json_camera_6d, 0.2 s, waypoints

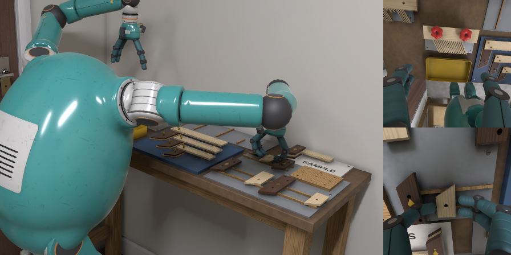R 256 103 1624, -8 94 33, -75 -27 60, 38, tips 0 -28 130, 12 27 131, -12 27 131. L -232 -243 1819, -6 94 34, 79 25 -56, 126, tips 0 75 145, 12 -74 147, -12 -74 147. Base. Camera 640, 5 -94 -34
{"right": {"position": [0.256, 0.103, 1.624], "rotation": [-0.657, 0.205, -0.725, -0.750, -0.274, 0.602], "gripper": 0.038, "thumb": [0.000, -0.028, 0.130], "index": [0.012, 0.027, 0.131], "middle": [-0.012, 0.027, 0.131]}, "left": {"position": [-0.232, -0.243, 1.819], "rotation": [0.610, -0.238, 0.756, 0.790, 0.252, -0.558], "gripper": 0.126, "thumb": [0.000, 0.075, 0.145], "index": [0.012, -0.074, 0.147], "middle": [-0.012, -0.074, 0.147]}, "base": [0.000, 0.000, 0.000]}

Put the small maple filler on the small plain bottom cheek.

{"right": {"position": [0.255, 0.104, 1.625], "rotation": [-0.657, 0.204, -0.725, -0.750, -0.276, 0.602], "gripper": 0.028, "thumb": [0.000, -0.023, 0.130], "index": [0.012, 0.022, 0.131], "middle": [-0.012, 0.022, 0.131]}, "left": {"position": [-0.231, -0.243, 1.819], "rotation": [0.610, -0.238, 0.756, 0.790, 0.252, -0.558], "gripper": 0.126, "thumb": [0.000, 0.075, 0.145], "index": [0.012, -0.074, 0.147], "middle": [-0.012, -0.074, 0.147]}, "base": [0.000, 0.000, 0.000]}
